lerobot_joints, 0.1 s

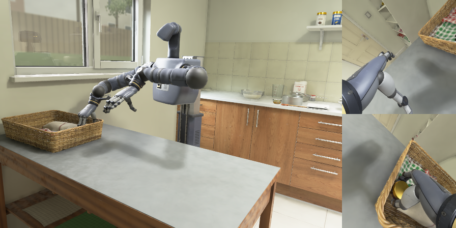R joints 61 39 -74 106 45 -70 47, 544 -109 66, -7 -3 -100, 94 33 -8, 51, tips 15 14 124, 24 79 125, 6 80 125, -10 42 56, -22 42 51. L joints 92 51 -92 131 49 -86 87, 490 163 202, 9 1 -100, -99 -10 -9, 96, tips 15 36 106, 21 -130 107, 4 -130 108, -13 -131 104, -30 -124 84. Torso joints 682. Base. Camera 1057 1263 463, -61 -77 -21, -79 62 4
{"right_j1.pos": 61.5, "right_j2.pos": 39.4, "right_j3.pos": -73.9, "right_j4.pos": 106.1, "right_j5.pos": 45.2, "right_j6.pos": -70.0, "right_j7.pos": 46.8, "right_grip.pos": 53, "right_thumb_x.pos": 15.1, "right_thumb_y.pos": 13.9, "right_thumb_z.pos": 124.5, "right_index_x.pos": 23.6, "right_index_y.pos": 79.4, "right_index_z.pos": 125.3, "right_middle_x.pos": 6.1, "right_middle_y.pos": 79.6, "right_middle_z.pos": 125.2, "right_ring_x.pos": -10.0, "right_ring_y.pos": 42.4, "right_ring_z.pos": 55.9, "right_little_x.pos": -22.0, "right_little_y.pos": 42.3, "right_little_z.pos": 51.0, "left_j1.pos": 92.4, "left_j2.pos": 50.8, "left_j3.pos": -91.5, "left_j4.pos": 130.9, "left_j5.pos": 49.2, "left_j6.pos": -86.5, "left_j7.pos": 87.4, "left_grip.pos": 100, "left_thumb_x.pos": 15.5, "left_thumb_y.pos": 36.2, "left_thumb_z.pos": 105.8, "left_index_x.pos": 21.2, "left_index_y.pos": -129.7, "left_index_z.pos": 107.1, "left_middle_x.pos": 3.6, "left_middle_y.pos": -130.1, "left_middle_z.pos": 108.1, "left_ring_x.pos": -12.5, "left_ring_y.pos": -130.9, "left_ring_z.pos": 104.3, "left_little_x.pos": -30.4, "left_little_y.pos": -124.2, "left_little_z.pos": 84.4, "t1.pos": 681.5, "forward.pos": 0.0, "left.pos": 0.0, "turn_left.pos": 0.0}

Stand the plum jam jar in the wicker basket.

{"right_j1.pos": 61.2, "right_j2.pos": 39.3, "right_j3.pos": -74.0, "right_j4.pos": 106.0, "right_j5.pos": 44.9, "right_j6.pos": -69.9, "right_j7.pos": 47.0, "right_grip.pos": 37, "right_thumb_x.pos": 16.5, "right_thumb_y.pos": 36.4, "right_thumb_z.pos": 120.4, "right_index_x.pos": 22.4, "right_index_y.pos": 67.0, "right_index_z.pos": 123.5, "right_middle_x.pos": 6.1, "right_middle_y.pos": 68.1, "right_middle_z.pos": 122.8, "right_ring_x.pos": -10.4, "right_ring_y.pos": 41.9, "right_ring_z.pos": 56.5, "right_little_x.pos": -21.6, "right_little_y.pos": 42.3, "right_little_z.pos": 50.8, "left_j1.pos": 92.4, "left_j2.pos": 50.9, "left_j3.pos": -91.5, "left_j4.pos": 131.0, "left_j5.pos": 49.2, "left_j6.pos": -86.5, "left_j7.pos": 87.4, "left_grip.pos": 100, "left_thumb_x.pos": 15.6, "left_thumb_y.pos": 36.5, "left_thumb_z.pos": 106.3, "left_index_x.pos": 21.1, "left_index_y.pos": -129.3, "left_index_z.pos": 106.9, "left_middle_x.pos": 3.7, "left_middle_y.pos": -129.6, "left_middle_z.pos": 107.8, "left_ring_x.pos": -12.6, "left_ring_y.pos": -131.1, "left_ring_z.pos": 104.2, "left_little_x.pos": -30.5, "left_little_y.pos": -125.4, "left_little_z.pos": 82.8, "t1.pos": 681.6, "forward.pos": 0.0, "left.pos": 0.0, "turn_left.pos": 0.0}
